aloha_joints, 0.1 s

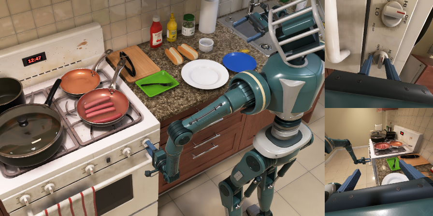R joints 48 38 -20 123 -79 70 -25, 395 -56 1264, 14 94 -31, 98 -9 16, 110. L joints 26 71 -114 73 -83 -86 88, 324 529 843, 100 -1 -1, 1 -1 100, 36. Torso joints 480. Camera -716 1143 2272, 60 -40 -69, -54 -84 2
[0.462, 1.232, -1.996, 1.277, -1.440, -1.509, 1.544, 0.33, 0.846, 0.658, -0.352, 2.150, -1.387, 1.227, -0.430, 1.00, 0.480]

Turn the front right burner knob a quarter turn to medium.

[0.427, 1.238, -2.001, 1.285, -1.441, -1.550, 1.541, 0.33, 0.845, 0.658, -0.352, 2.151, -1.388, 1.226, -0.429, 1.00, 0.480]
